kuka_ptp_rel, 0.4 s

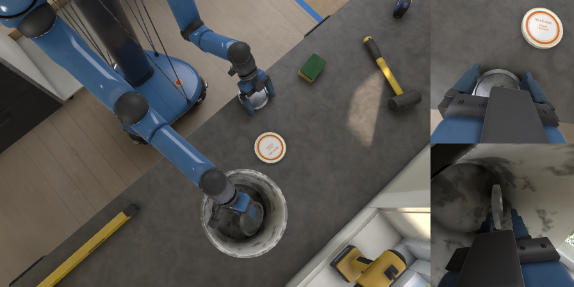R joints -7 70 30 3 -62 -113, 881 -114 1011, 60 11 -79, 68 46 58, 40. L joints -1 16 115 -1 -91 1, 623 206 932, 64 0 -77, 0 -100 0, 94. Torso joints 599. Camera 805 -176 2014, -16 13 -98, 66 75 -1

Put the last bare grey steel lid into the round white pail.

R: PTP_REL {A1 -0.32, A2 -0.01, A3 3.42, A4 0.05, A5 -4.10, A6 0.03}
L: PTP_REL {A1 -0.06, A2 -1.43, A3 2.18, A4 -0.03, A5 -0.70, A6 0.04}
